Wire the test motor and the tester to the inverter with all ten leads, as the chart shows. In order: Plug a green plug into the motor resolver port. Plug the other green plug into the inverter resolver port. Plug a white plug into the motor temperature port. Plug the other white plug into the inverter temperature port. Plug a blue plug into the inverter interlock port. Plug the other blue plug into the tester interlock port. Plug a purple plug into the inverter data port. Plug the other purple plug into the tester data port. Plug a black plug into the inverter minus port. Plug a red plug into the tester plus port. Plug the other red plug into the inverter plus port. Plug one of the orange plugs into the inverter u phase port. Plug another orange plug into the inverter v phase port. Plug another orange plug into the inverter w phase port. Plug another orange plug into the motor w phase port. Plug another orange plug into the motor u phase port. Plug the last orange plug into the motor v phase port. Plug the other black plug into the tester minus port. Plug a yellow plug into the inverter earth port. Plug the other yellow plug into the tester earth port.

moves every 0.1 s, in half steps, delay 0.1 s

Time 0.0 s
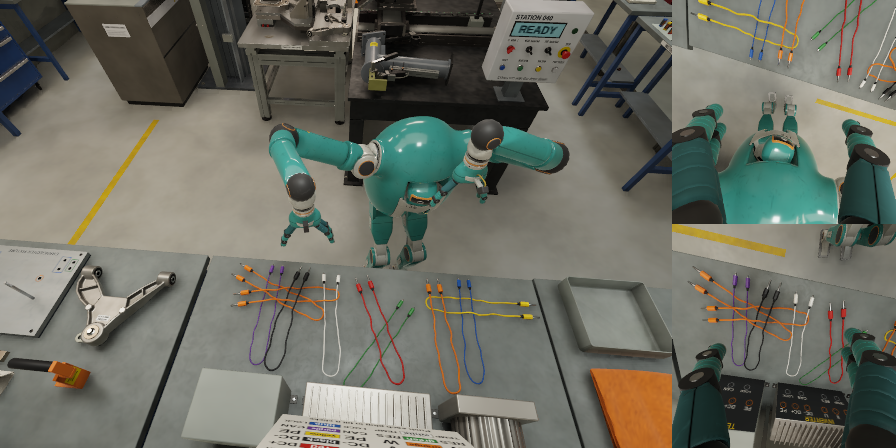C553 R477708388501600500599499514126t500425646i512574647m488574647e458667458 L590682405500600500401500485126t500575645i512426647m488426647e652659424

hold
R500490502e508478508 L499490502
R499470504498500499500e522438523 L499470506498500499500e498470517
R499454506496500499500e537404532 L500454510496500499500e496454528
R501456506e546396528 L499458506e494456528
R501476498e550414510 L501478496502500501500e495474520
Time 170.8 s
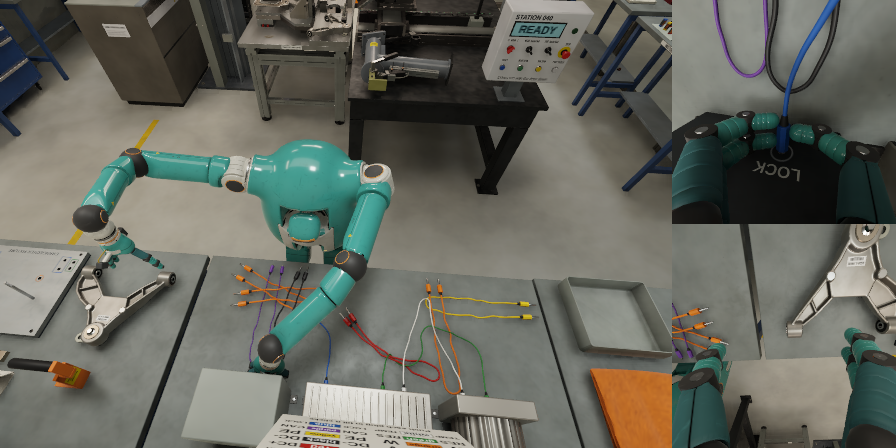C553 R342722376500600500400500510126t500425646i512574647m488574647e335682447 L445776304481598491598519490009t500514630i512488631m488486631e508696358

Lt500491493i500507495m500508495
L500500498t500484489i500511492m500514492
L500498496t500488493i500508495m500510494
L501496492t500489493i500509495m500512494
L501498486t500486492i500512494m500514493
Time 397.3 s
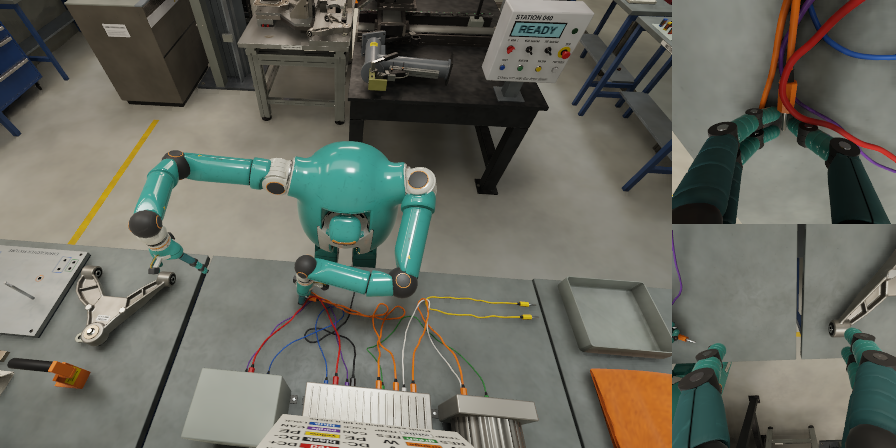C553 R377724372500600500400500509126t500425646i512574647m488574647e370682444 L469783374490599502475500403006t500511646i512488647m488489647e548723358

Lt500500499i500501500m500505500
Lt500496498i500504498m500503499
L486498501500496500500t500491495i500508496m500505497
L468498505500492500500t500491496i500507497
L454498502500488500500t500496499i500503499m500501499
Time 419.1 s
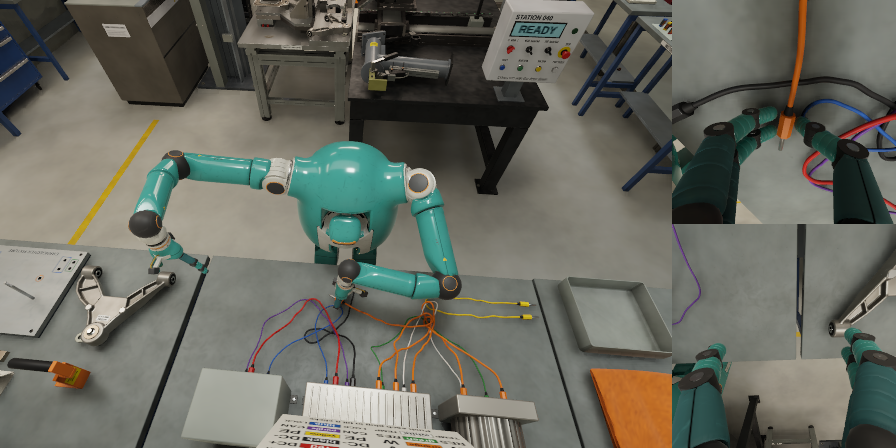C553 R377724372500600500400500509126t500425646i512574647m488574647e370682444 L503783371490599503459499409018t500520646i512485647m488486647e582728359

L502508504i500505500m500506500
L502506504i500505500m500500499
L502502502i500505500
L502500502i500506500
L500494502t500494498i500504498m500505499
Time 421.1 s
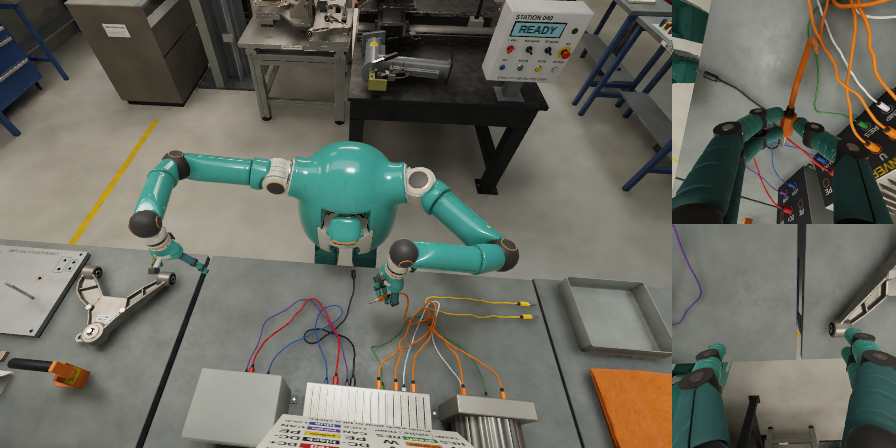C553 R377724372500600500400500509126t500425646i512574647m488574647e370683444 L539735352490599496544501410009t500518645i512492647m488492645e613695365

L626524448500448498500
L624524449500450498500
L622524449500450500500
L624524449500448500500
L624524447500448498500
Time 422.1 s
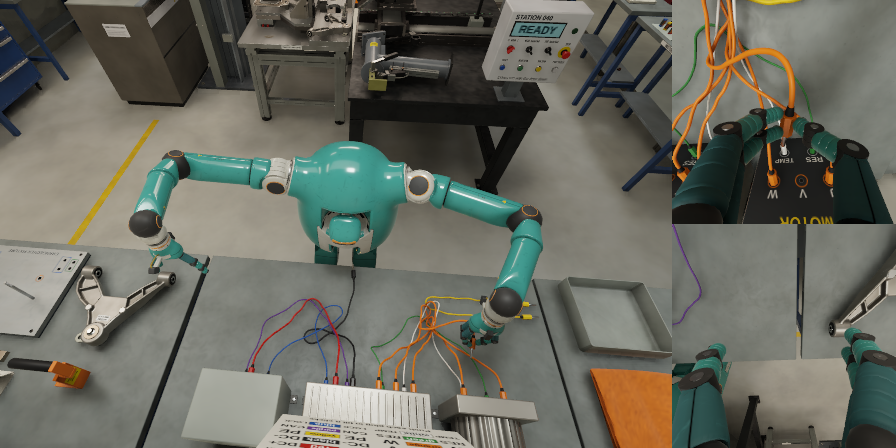C553 R377724372500600500400500509126t500425646i512574647m488574647e370682444 L603749320497600491598501479009t500518645i512491647m488493645e639693393

L503528399
L489514423
L488504451
L492498477
L497498490
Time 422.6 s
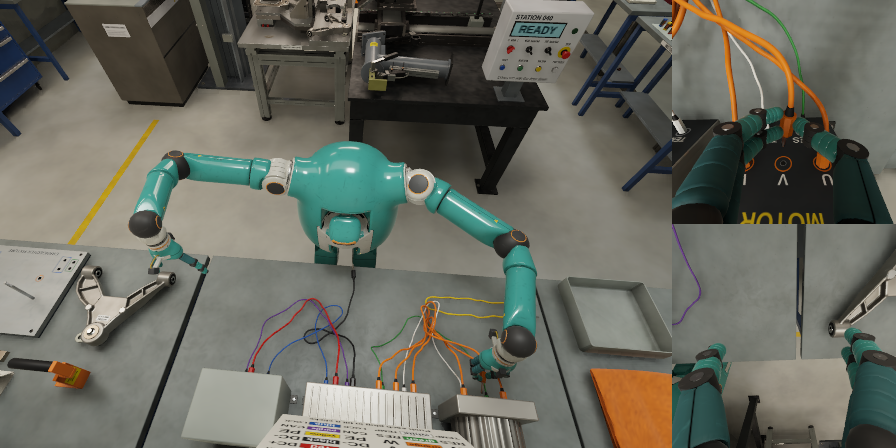C553 R377724372500600500400500509126t500425646i512574647m488574647e370682444 L605754300498599490598500482009t500518645i512491647m488493645e627701378

hold
L498500498500500500500
L498500500
hold
hold
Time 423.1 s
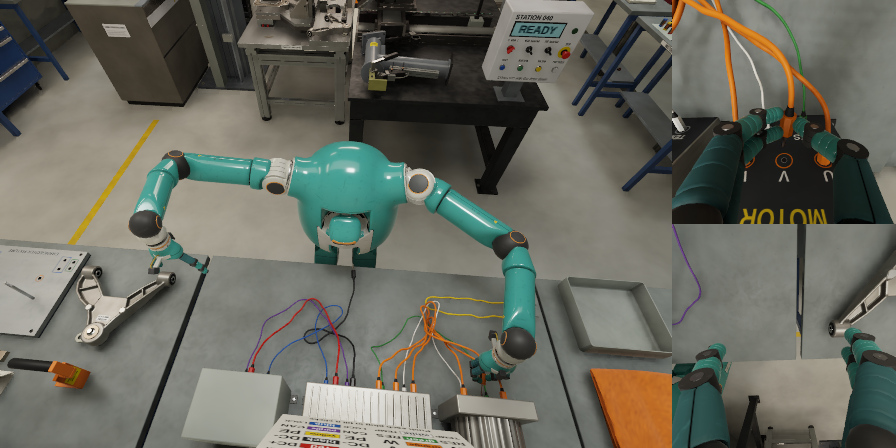C553 R377724372500600500400500509126t500425646i512574647m488574647e370682444 L605754299498599490598500482009t500518645i512491647m488493645e626701376

L498500498494494501500
L495498494490488503500
L493498495488486503500
L493498495486486503500
L493498495486486501500
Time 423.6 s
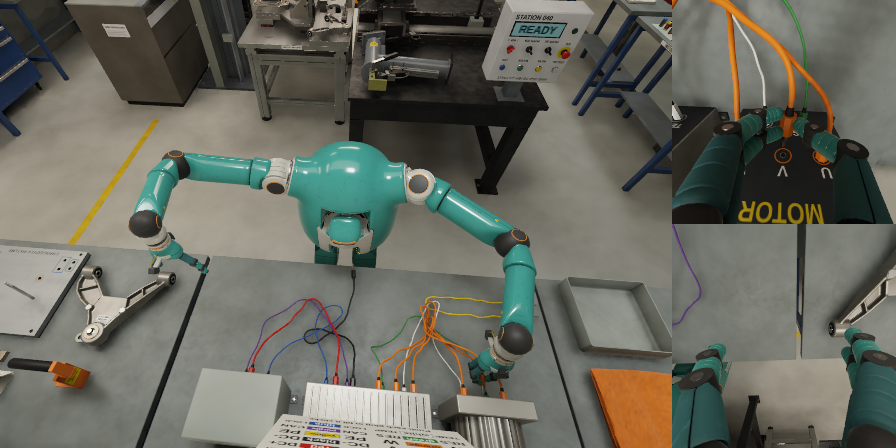C553 R377724372500600500400500509126t500425646i512574647m488574647e370682444 L604754298498598482600501490009t500518645i512491647m488493645e628701378

L495498494488488501500
L495500494
L497500494498498502500
L499500492
L499500492500500500500
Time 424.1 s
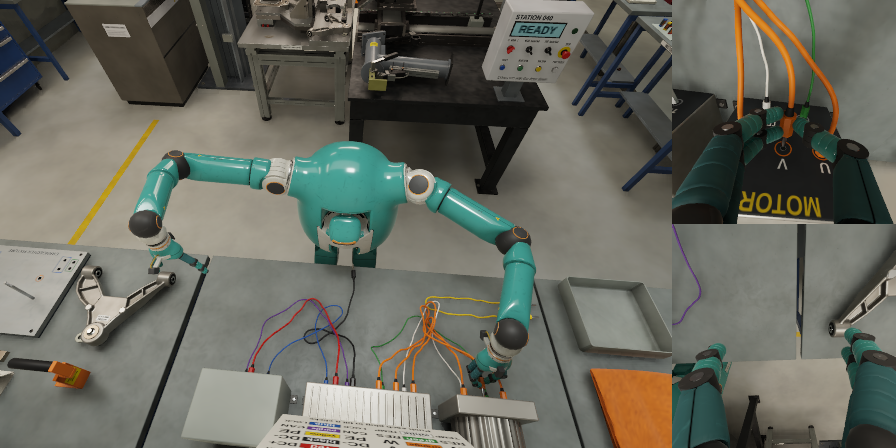C553 R377724372500600500400500509126t500425646i512574647m488574647e370682444 L603753296498597475600502498009t500518645i512491647m488493645e630701380

L499500488
L499500484
L499500488t500479491i500519490
hold
hold
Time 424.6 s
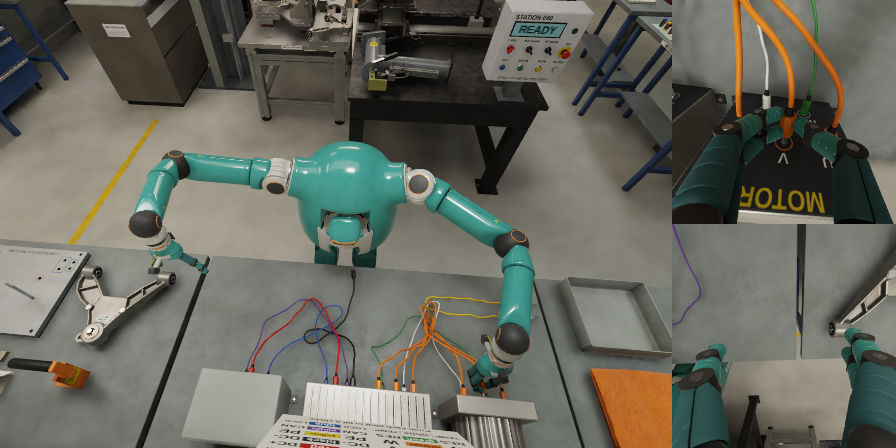C553 R377724372500600500400500509126t500425646i512574647m488574647e370682444 L603753293498597475600502498009t500518645i512491647m488493645e628702378

L497500494t500476488i500522488m500518491
L497500486t500472485i500525486m500521489
L498500478i500526485
L497500472t500471485m500521488
L497500468
L497500464
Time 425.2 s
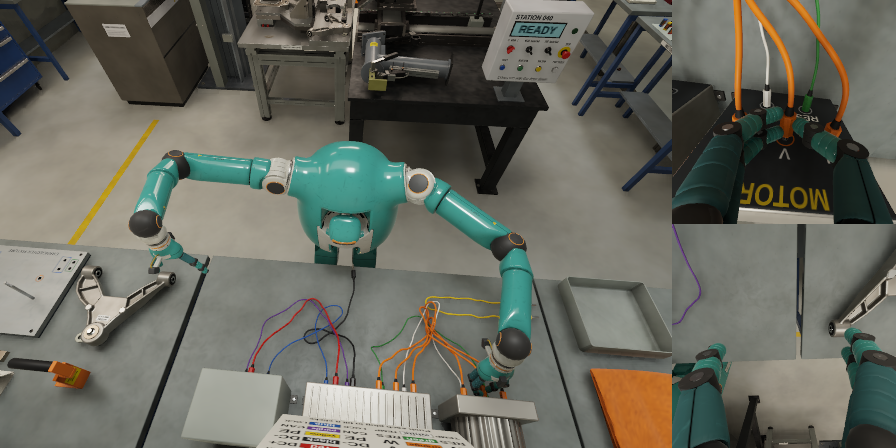C553 R377724373500600500400500509126t500425646i512574647m488574647e370682444 L602753290498597476600502498008t500518644i512491647m488493645e625703375

L497500472
hold
Lt500471484i500525486m500521489
hold
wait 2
Re496518496
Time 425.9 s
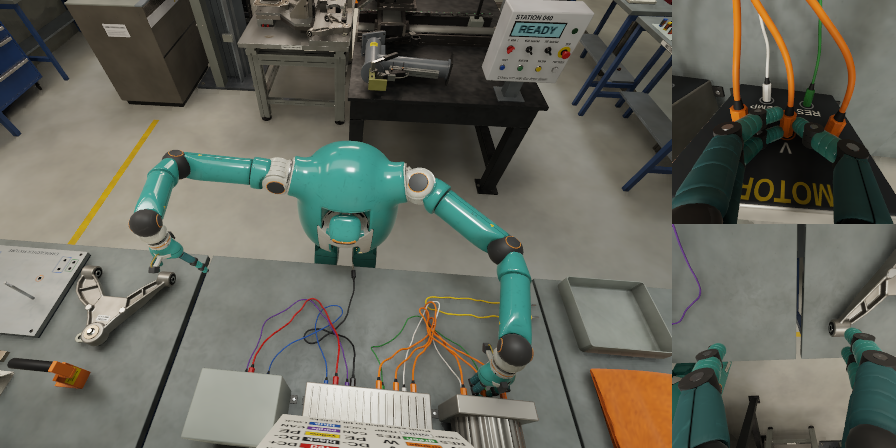C553 R377724373500600500400500509126t500425646i512574647m488574647e370682444 L602753288498597477600501498008t500517644i512491647m488493645e622703373

Re495526490
Rt500502500i500498500m500498500e495526492 Lt500475488i500522489m500518491
R509512493t500511500i500489500m500489500 L499500490498500500500t500489496i500509496m500508497
R521524490t500512500i500488500m500488500e502486502 L500500498500500500500t500501500i500499500m500499500
R539546486t500510499i500489499m500489499e506470497 L500500500t500502500i500498500m500498500
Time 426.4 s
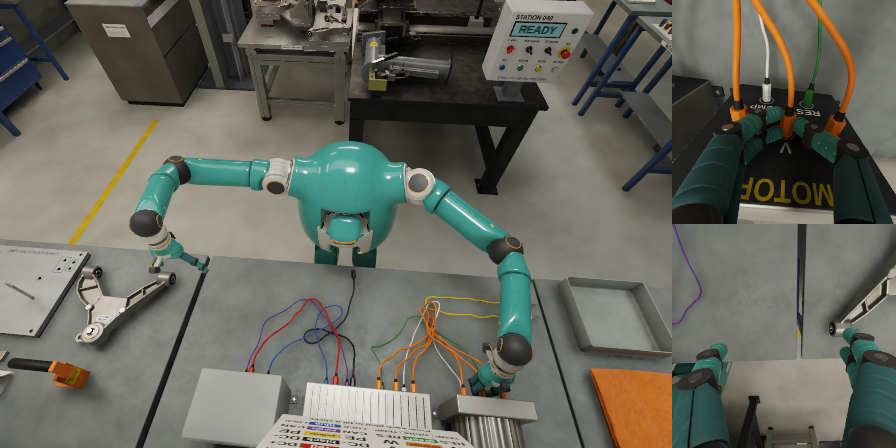C553 R378724373500600500400500509124t500429646i512570647m488570647e369687443 L602753288498597476600501497009t500518644i512491647m488493645e623703373

R555564483t500507499i500490499m500490499e503482490 L502500500t500502500i500497500m500497500
R569582482502500500500t500506500i500489500m500489500e495526468 L501492508t500503500i500497500m500496500
R580588477t500506500i500488500m500488500e494566452 L502478518t500506500i500489499m500488501e509496505
R594588477502498498500t500506500i500487500m500487500 L508464539m500489501e531478531
R603580481502496500500t500508500i500488500m500488500 L516448561500502500500t500501501i500493500
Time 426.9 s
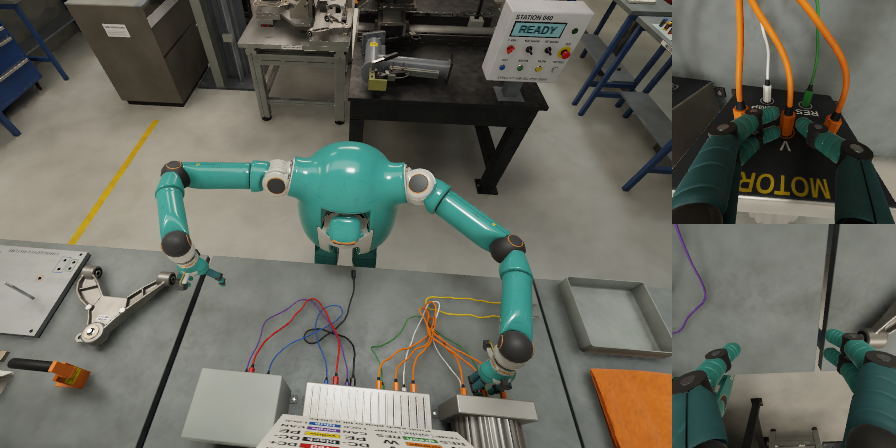C553 R394743368500600502400500508091t500443646i512551647m488551647e369690437 L602751290498597477600501497019t500523645i512485647m488487645e624702374

R611568486502496500500t500508500i500488500m500488500 L525450578502520502500t500497501i500497500
R619548487t500509500i500488500m500488500e525568421 L530452582504546502500
R624532493502498500500t500509500i500488500m500488500e532540415 L528464570506572499500t500498500
R628518496t500509500i500488500m500488500e540520408 L523474554508590497500
R628510496502498498500t500510500i500488500m500488500e549512403 L522480544506598495500
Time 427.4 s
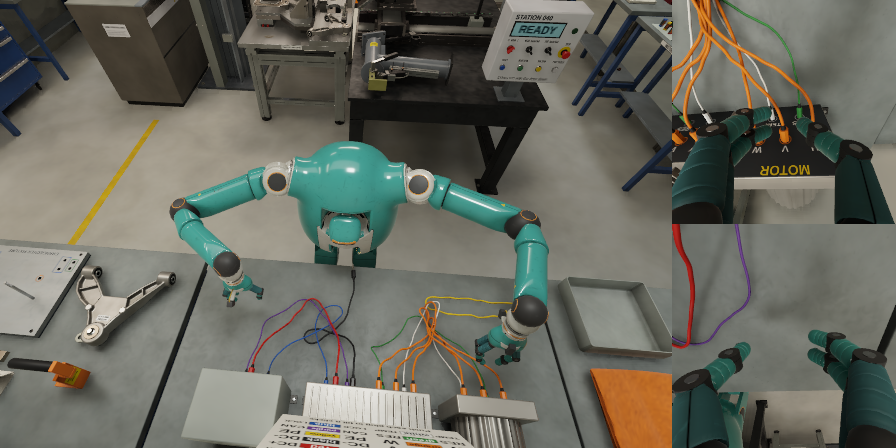C553 R426759364500600504400500505061t500455646i512533647m488533647e374710416 L608739309492598480594501467026t500522646i512478647m488479646e637693390

R630508498504498498500t500512500i500495500m500495500e559506398 L522484542506600495500
R631504500504498498500t500512500i500495500m500495500e571500397 L520484544504602496500
R631502500502498500500t500512500e581500402 L520482544501602494500
R631506502502498500500t500502500e592498407 L520484544501600492500
R631506502502498498500t500510496i500490497m500490497e601506417 L520484544499600492500
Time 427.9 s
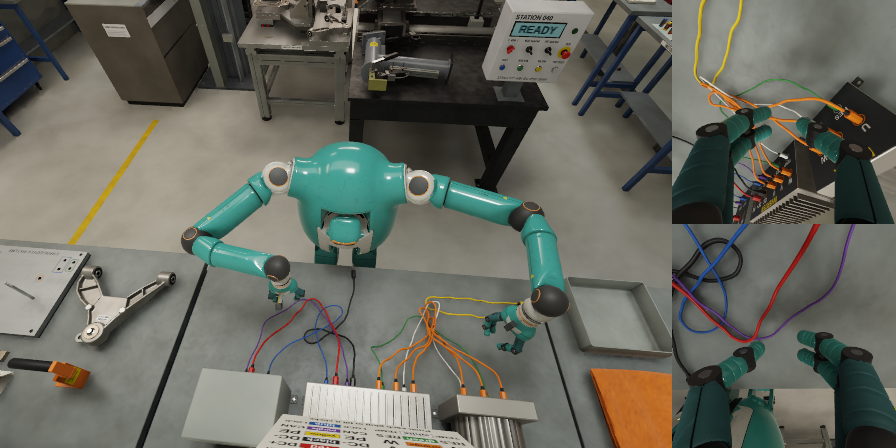C553 R461760364500600506400499503033t500472646i512522647m488522647e392712388 L614734321486599496529501404026t500522645i512478647m488479646e639690395

R629510510504498498500t500505500i500499500m500499500e608518430 L520484544499602492500
R628512518t500510497i500494498m500494498e611502438 L518484545497602492500
R627516527502498498500t500498501i500504501m500504501e612492448 L520484544495600494500
R624520535502496500500t500499501 L520486546495600494500
R620522541 L520484546494600497500
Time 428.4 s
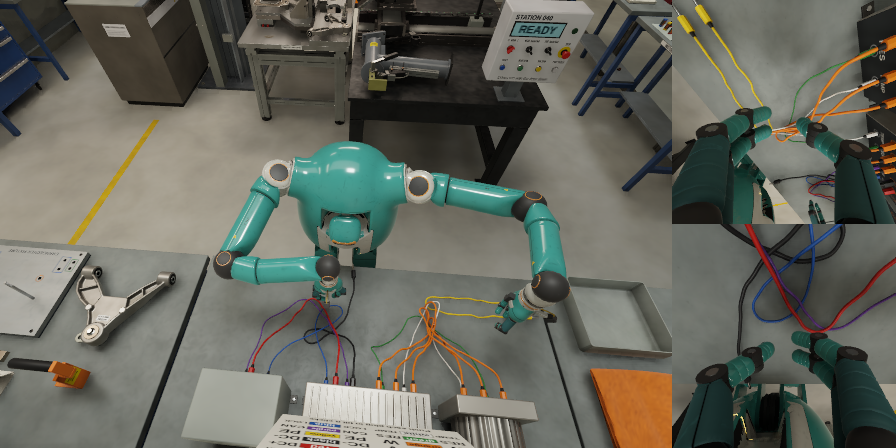C553 R497763368500600509400499501018t500481643i512516645m488516645e422712369 L619729334495600505440500420026t500522645i512478647m488479646e642685401

R619524545502498498500 L520484546494600499500
R608524544 L518484545494592499500
R596520537 L516486543494578501500
R571514528 L515486537494556501500
R546510520 L515488531496532500500
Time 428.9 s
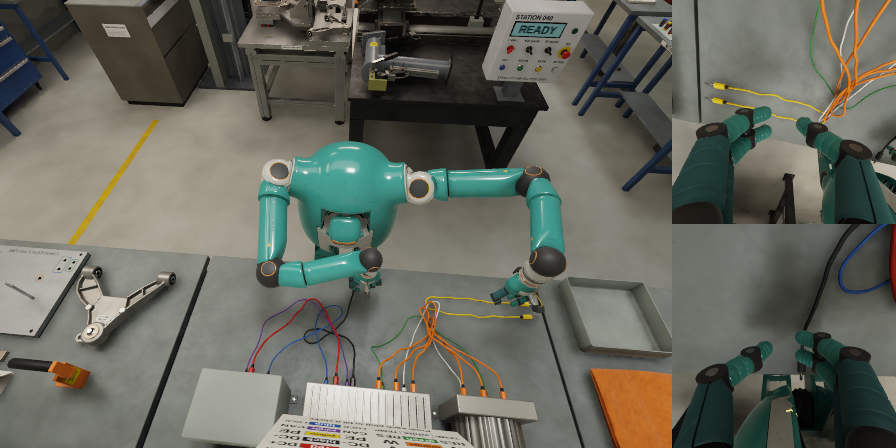C553 R527769380499599511400499499024t500479645i512520646m488520646e453717365 L624725346500600501400500494026t500522645i512478647m488479646e644673417

R521506510 L508494519500514500500
R506502501
L500500500
hold
hold
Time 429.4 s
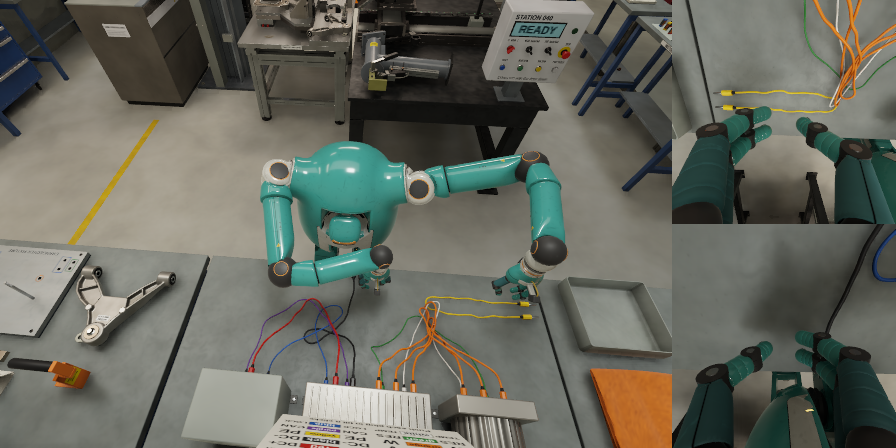C553 R533771382500599511400500499024t500479645i512520646m488520646e459718365 L626724350501600500400501509026t500522645i512478647m488479646e642667423

B497496500
B492489500
B486481500
B482474501
B480471501
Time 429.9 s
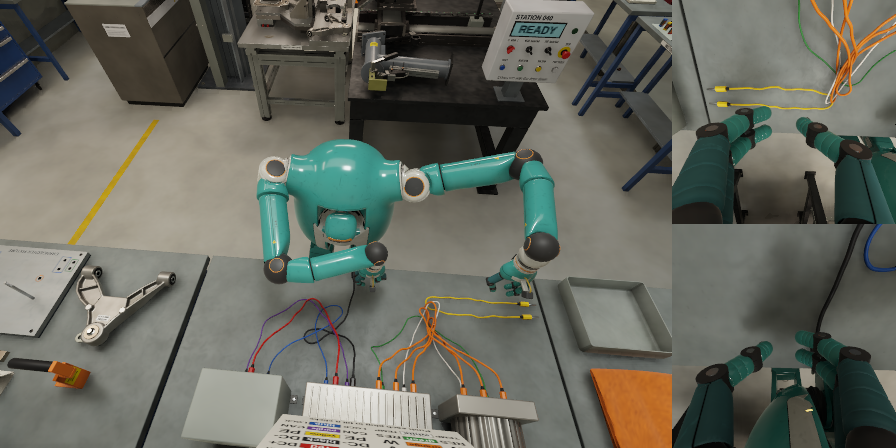C553 R528771387500599511400500499024t500479645i512520646m488520646e455718369 L622724355500600500400500509026t500522645i512478647m488479646e638667426

B481472500
B484477500
B489485500
B495494500
hold
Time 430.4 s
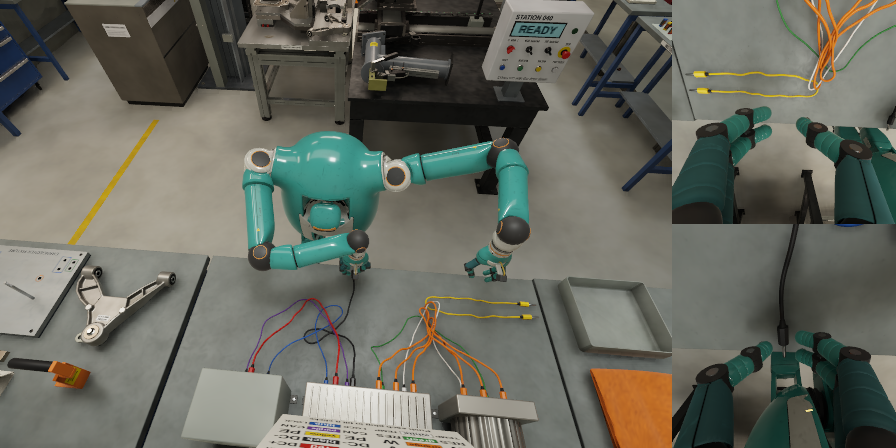C553 R516771397500599511400500499024t500479645i512520646m488520646e442718379 L609723365501600500400501509026t500522645i512478647m488479646e626667437

hold
hold
hold
hold
hold
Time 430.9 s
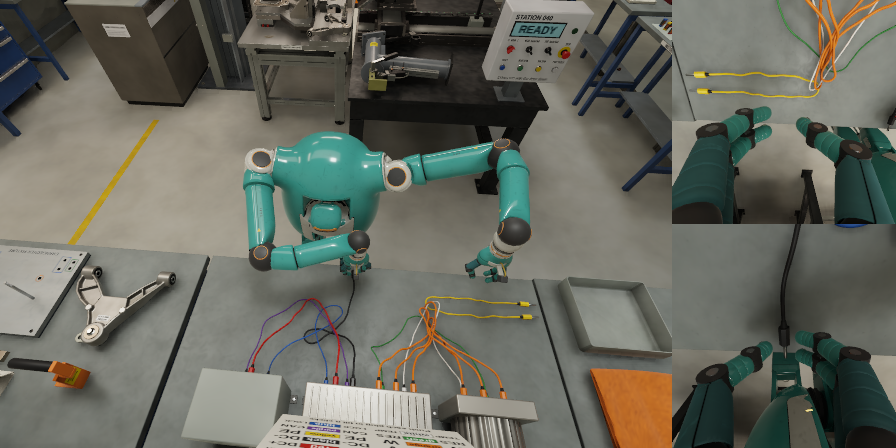C553 R517771396500599511400500499024t500479645i512520646m488520646e442718379 L610723364501600500400501509026t500522645i512478647m488479646e626667437

hold
R500516504
R499532510
R497544510
R499546508
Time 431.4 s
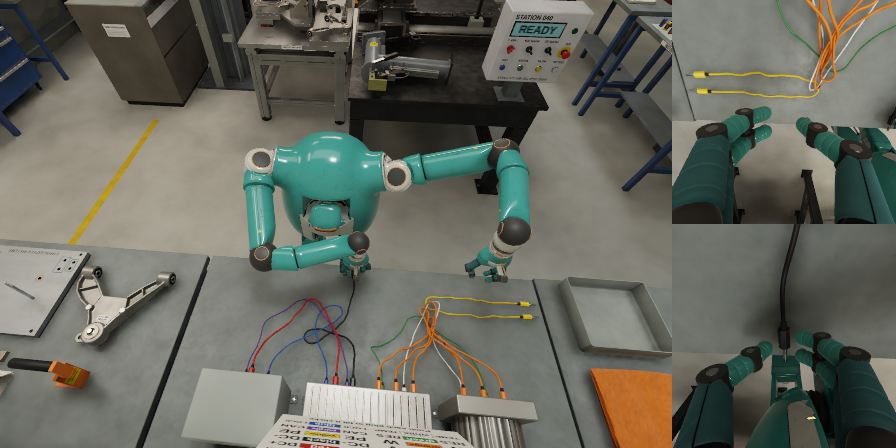C553 R517775398500599511400500499024t500479645i512520646m488520646e442720380 L610724364501600500400501509026t500522645i512478647m488479646e626667437

R500538504
R500526502
R500514500
hold
hold
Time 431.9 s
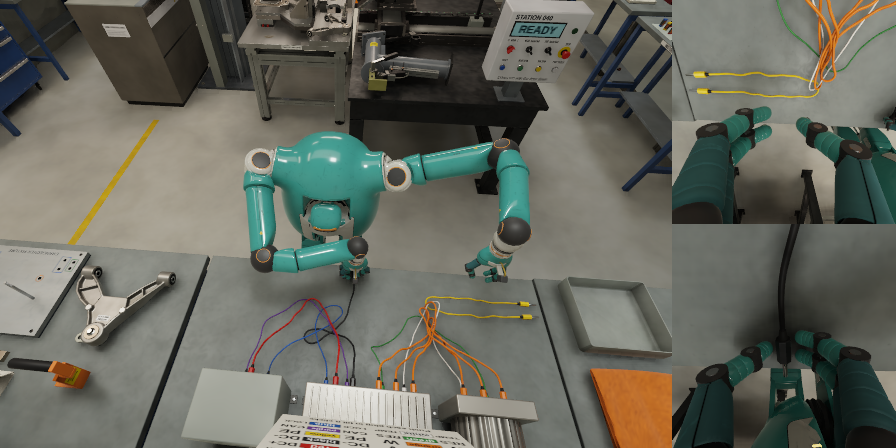C553 R517783398500599511400500499024t500479645i512520646m488520646e442724381 L610723365501600500400501509026t500522645i512478647m488479646e626667437

R500502500t500503500i500497500m500497500
R500504500t500504500m500496500
R500506500500498500500t500504500i500496500
Rt500504500m500496500
Rt500504501i500497501m500496501
Rt500504501i500497501m500496501
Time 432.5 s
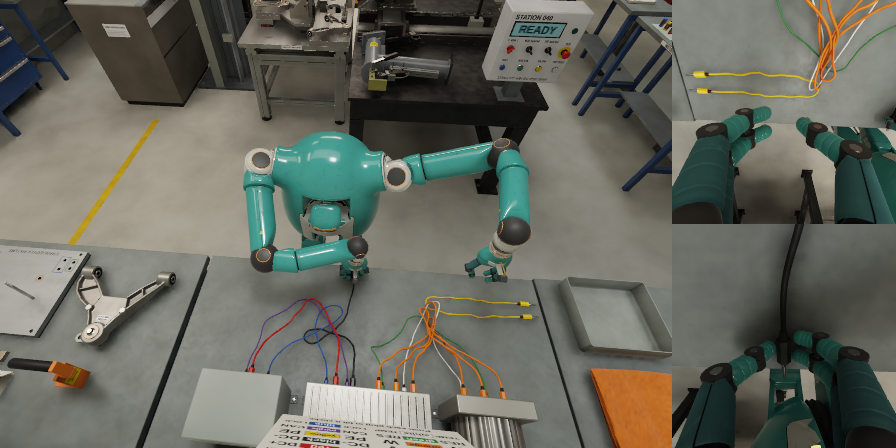C553 R517783398500599510400500499017t500483645i512518646m488516646e442724381 L610723365501600500400501509026t500522645i512478647m488479646e626667437

R500502500500500500500t500501500i500501501m500499500
R498500500t500508496i500494498m500493497
R500496500t500516492i500488495m500487494
R500490498t500522489i500484493m500483492
R500476496t500515493i500489496m500487495
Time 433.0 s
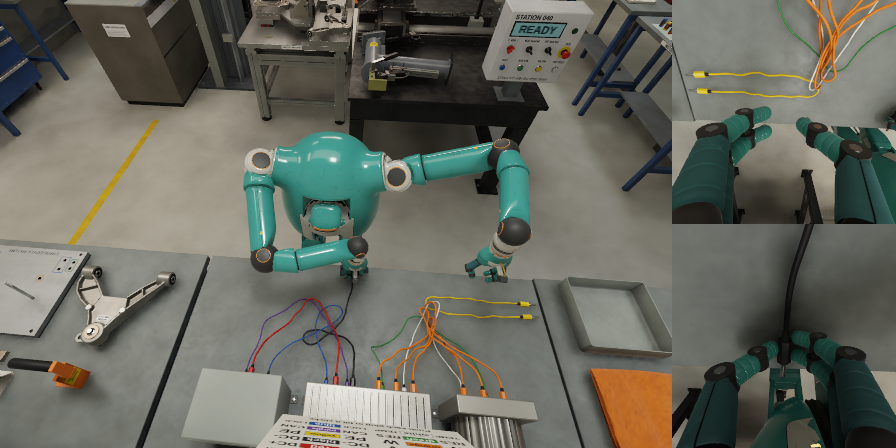C553 R517782398500599510400500499012t500486645i512516646m488514647e442724381 L610724364501600500400501509026t500522645i512478647m488479646e626667437

R497462492t500513494i500490496m500489495
R497448486
R497440484
R497432484
R494426482500504500500
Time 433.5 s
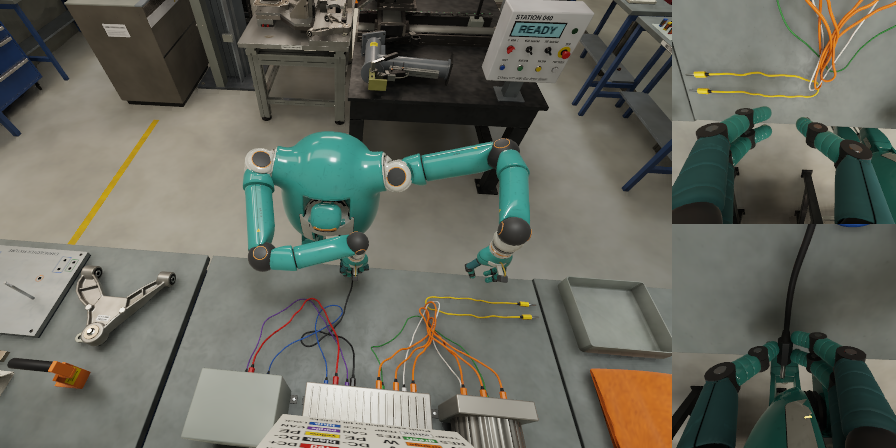C553 R516771396500599510400500499011t500487645i512516646m488514646e441717379 L610723364501600500400501509026t500522645i512478647m488479646e626667437

R490412479500522500500
R486398475500542500500e481426488
R484392473500558500500e475416490
R484392473500570500500e475424494
R482394476500576500500e472412499
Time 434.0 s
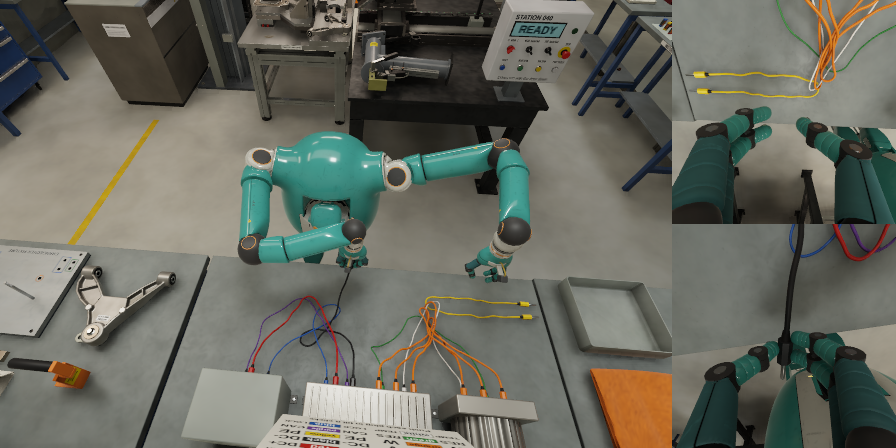C553 R513746390503599510404500526011t500487645i512516646m488514646e437701376 L610723364501600500400500509026t500522645i512478647m488479646e626667437

R482392476500576500500t500515493i500488496m500487495e470404505
R482390474500576500500t500514493i500489496m500488495e475412510
R480392474500576500500t500515493m500487495
R480394476500576500500t500517492i500487495m500485494
R480394476500574500500t500519490i500485494m500483493
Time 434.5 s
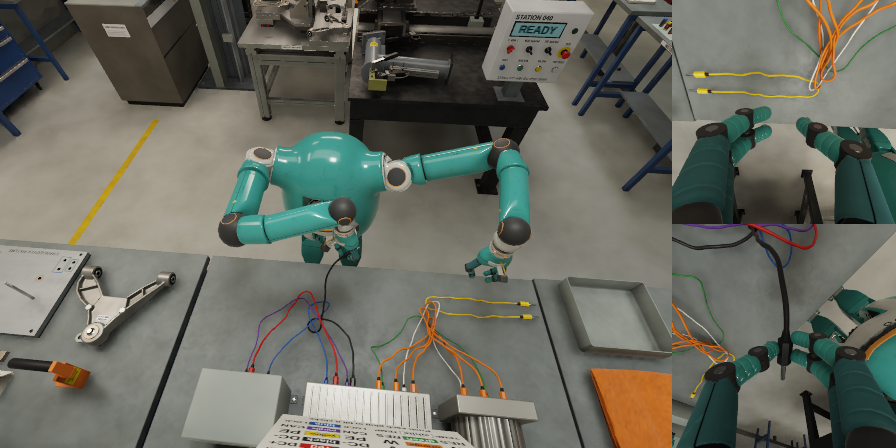C553 R508717383509599506445500583011t500487645i512516646m488514646e430678378 L610724364501600500400501509026t500522645i512478647m488479646e626667437

R480398476500570500500e483410534
R482404478500560500500t500518492m500484494e487414535
R486424483500538500500t500513494i500489496m500487495e496442526
R491456489502518502500
R495476494
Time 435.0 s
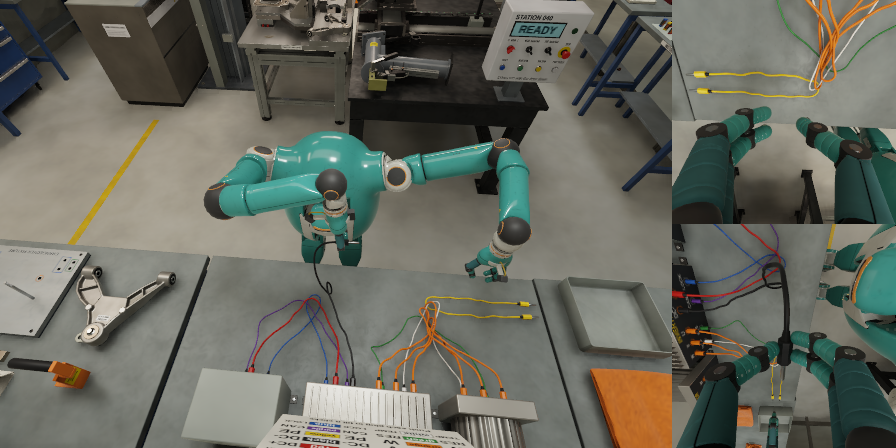C553 R503692377511599500498500600011t500487644i512515646m488514646e426658385 L610724365501600500400501509026t500522645i512478647m488479646e626667437

R500494498
hold
hold
hold
hold
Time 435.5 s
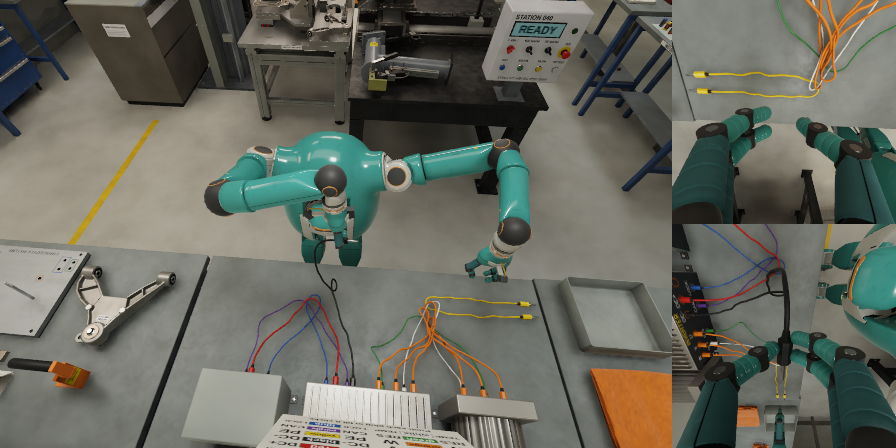C553 R503688376510599500501500600011t500487644i512515646m488514646e427656386 L610724364501600500400501509026t500522645i512478647m488479646e626667437

hold
hold
hold
hold
R486508495500502500500
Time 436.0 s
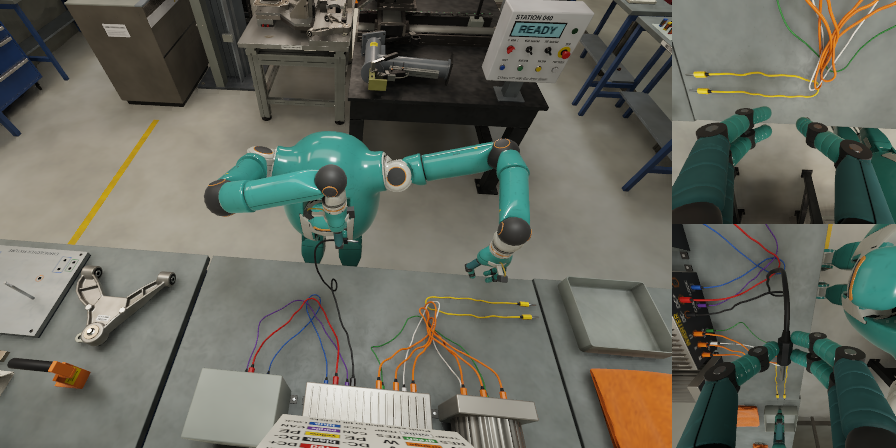C553 R503689376510599500501500600011t500487644i512515646m488514646e427656386 L610724364501600500400501509026t500522645i512478647m488479646e626667437

R469520489500506500500
R446534481500516500500
R425546475500530500500
R409556468500546500500
R398564465500558500500t500515494i500487495
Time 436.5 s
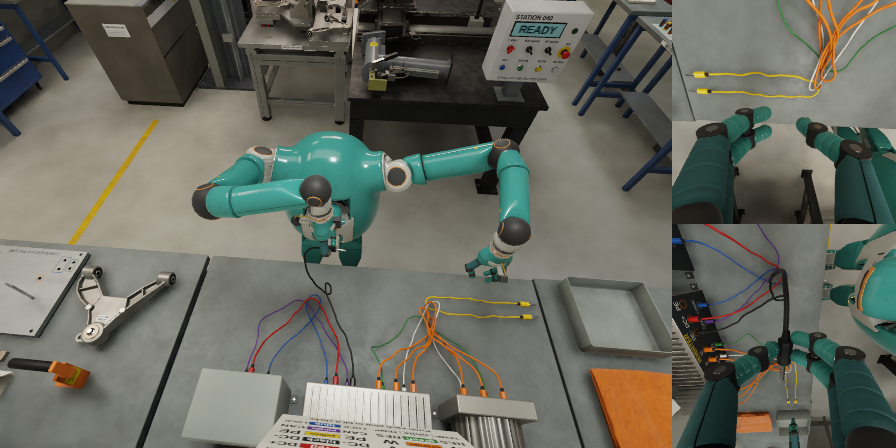C553 R492695372510599499513500599011t500487644i512515646m488514646e415661386 L610724364500600500400500509026t500522645i512478647m488479646e626667437

R394566465500562500500t500514494i500488495m500488495
R394566465500562500500
R396566463500562502500
R394566463500562502500t500514494i500492498m500488496
R394566463500562502500t500511495i500499501m500488496
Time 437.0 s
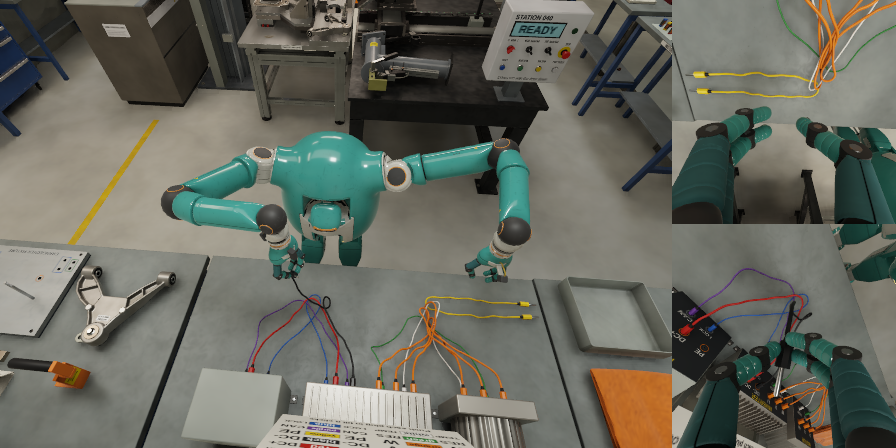C553 R464713362508599493565500576005t500489644i512507642m488515646e390670394 L610723364500600500400500509026t500522645i512478647m488479646e626667437

R396566463500562502500t500511495i500500501m500486495
R398566461500562500500t500512494i500499499m500484494
R402568457498560500500t500513494i500498499
R407570448498560502500t500513493i500497499m500482493
R418572439500556502500t500514493i500497499
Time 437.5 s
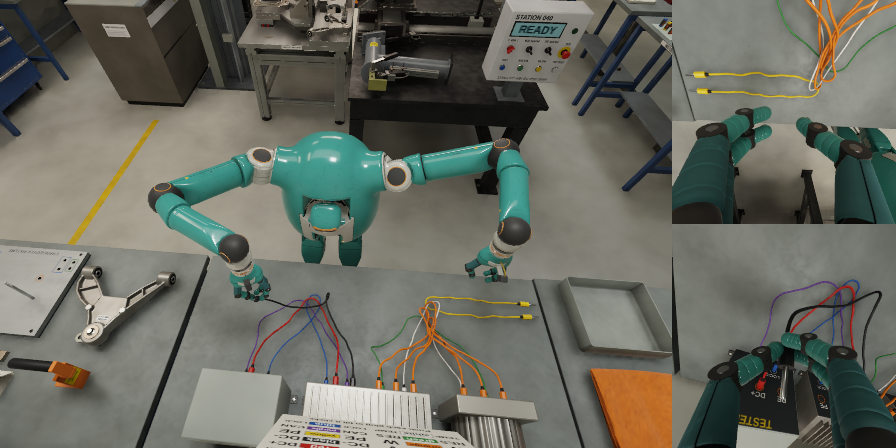C553 R435732350503599490596500528002t500491643i512505642m488516647e375678404 L610723364500600500400500509026t500522645i512478647m488479646e626667437

R439576425500538502500t500515492m500480492
R462576411498518502500i500497499m500479491
R480560407t500517491i500496498m500476490e540532454
R490542415498500500500e546524454
R496520436
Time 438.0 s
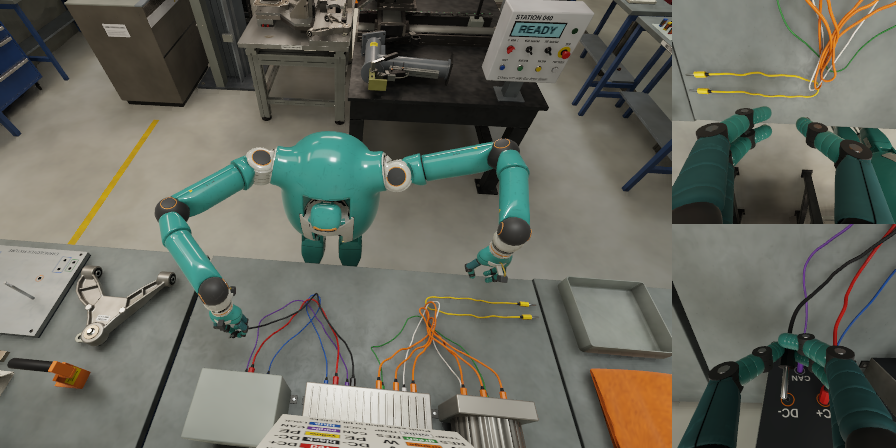C553 R421751330499600490600501498000t500492643i512502641m488517647e379688398 L610724364501600500400501509026t500522645i512478647m488479646e626667437

R498506460
R500498480
R501498492
hold
hold
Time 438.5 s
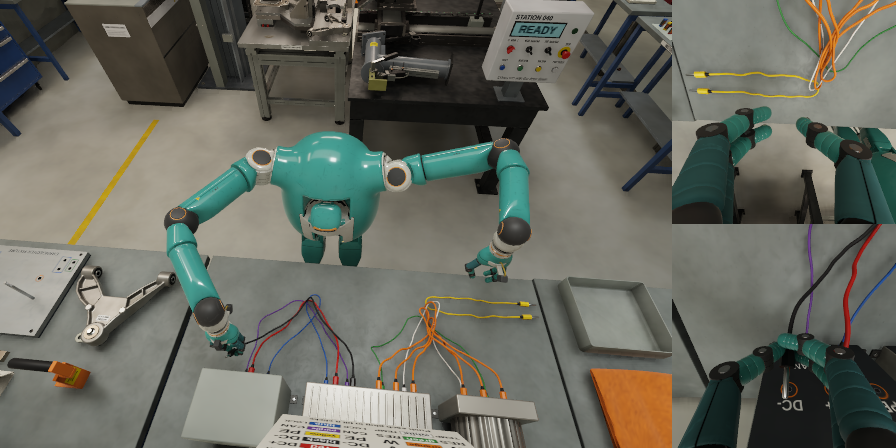C553 R420754320499599490600500498000t500493643i512501641m488517648e385690392 L610723364501600500400501509026t500522645i512478647m488479646e626667437

R500500500
hold
hold
hold
Rt500515492m500474489
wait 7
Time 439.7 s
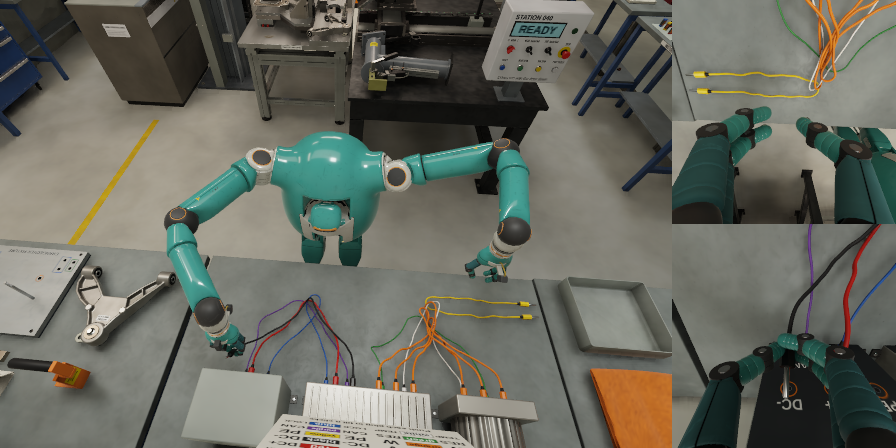C553 R420754319499599489600500498000t500493643i512501641m488517648e385690392 L610724364501600500400501509026t500522645i512478647m488479646e626667437

hold
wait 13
Rt500514493m500473488
hold
hold
hold
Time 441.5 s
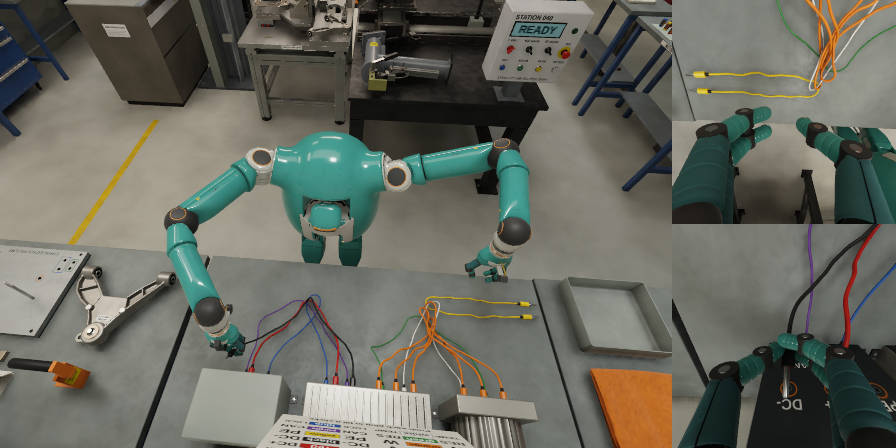C553 R420754319499599489600500498000t500492643i512501641m488517648e385690392 L610724364501600500400501509026t500522645i512478647m488479646e626667437

hold
hold
hold
hold
hold
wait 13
